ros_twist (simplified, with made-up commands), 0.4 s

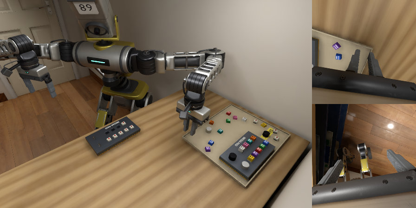R 306 -175 138, 0 0 -100, 0 -100 0, 110. L 260 470 68, 0 -1 -100, -44 -90 0, 21. Base. Camera 775 509 563, -76 -26 -59, -32 95 0

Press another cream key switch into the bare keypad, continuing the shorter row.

right_twist: {linear: {x: 0.000, y: 0.000, z: 0.000}, angular: {x: 0.00, y: 0.00, z: 0.00}}
right_gripper: {position: 0.110}
left_twist: {linear: {x: -0.140, y: 0.248, z: 0.001}, angular: {x: -0.01, y: 0.01, z: 0.07}}
left_gripper: {position: 0.022}
cmd_vel: {linear: {x: 0.000, y: 0.000}, angular: {z: 0.000}}
